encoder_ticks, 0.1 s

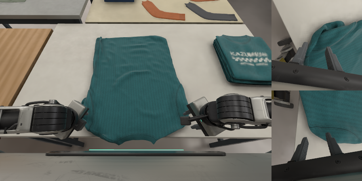R joints 51 69 -97 142 -144 71 -34, 246 -215 867, 17 5 -98, 88 43 18, 45. L joints 43 62 -94 143 23 -87 146, 249 216 867, 28 10 -95, 83 -52 19, 45. Torso joints 483. Base. Head 0 60. Camera 107 0 1339, 50 0 -87, 0 -100 0
2628,2837,943,3663,411,2859,1663,45,2535,2754,982,3678,2310,1056,3713,45,483,0,0,2048,2048,2731

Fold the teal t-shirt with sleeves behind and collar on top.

2672,2860,947,3648,488,2838,1511,50,2580,2798,989,3672,2384,1112,3584,50,482,0,0,2048,2048,2730
